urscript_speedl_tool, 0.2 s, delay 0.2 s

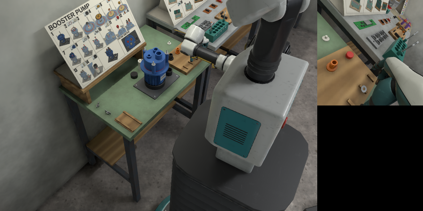R 187 1057 1218, 0 100 0, 40 0 92, 71, tips 15 -12 123, 15 105 124, 7 43 74, -10 40 66, -21 39 59. Base. Camera 1898, 0 77 63, 100 0 0

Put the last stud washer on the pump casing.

speedl(in_tool([0.000, 0.000, 0.000, 0.00, 0.00, 0.00]), a=5)
rq_move(128)
set_thumb([0.000, 0.076, 0.005])
set_index([-0.005, -0.065, 0.005])
set_middle([0.000, 0.000, 0.000])
set_ring([0.000, 0.000, 0.000])
set_little([0.000, 0.000, 0.000])
set_base([0.000, 0.000, 0.00])
